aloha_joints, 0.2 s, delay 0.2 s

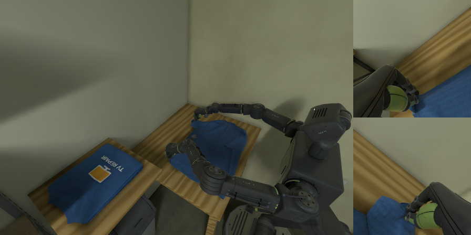R joints 84 32 -98 43 77 -29 22, 757 -317 849, 24 0 -97, 97 1 24, 0, tips 16 39 126, 22 51 126, 8 50 127, -13 47 122, -27 49 109. L joints 100 23 -117 72 59 -44 72, 692 130 877, 18 0 -98, -98 -1 -18, 0, tips 15 -39 125, 21 -52 126, 2 -49 126, -13 -47 121, -28 -49 109. Torso joints 342. Base. Camera 230 714 1745, 46 -65 -60, -83 -56 -2
[1.743, 0.396, -2.047, 1.253, 1.029, -0.771, 1.256, 0.00, 0.015, -0.039, 0.125, 0.021, -0.052, 0.126, 0.002, -0.049, 0.126, -0.013, -0.047, 0.121, -0.028, -0.049, 0.109, 1.470, 0.554, -1.706, 0.752, 1.342, -0.513, 0.389, 0.00, 0.016, 0.039, 0.126, 0.022, 0.051, 0.126, 0.008, 0.050, 0.127, -0.013, 0.047, 0.122, -0.027, 0.049, 0.109, 0.342, 0.000, 0.000, 0.000]

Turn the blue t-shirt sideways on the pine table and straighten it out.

[1.766, 0.407, -2.039, 1.283, 1.079, -0.808, 1.222, 0.00, 0.019, -0.073, 0.109, 0.019, -0.032, 0.117, 0.004, -0.040, 0.121, -0.013, -0.047, 0.121, -0.028, -0.049, 0.109, 1.538, 0.596, -1.684, 0.816, 1.364, -0.629, 0.362, 0.00, 0.019, 0.073, 0.110, 0.019, 0.031, 0.117, 0.005, 0.039, 0.121, -0.013, 0.047, 0.122, -0.027, 0.049, 0.109, 0.342, 0.000, 0.000, 0.000]
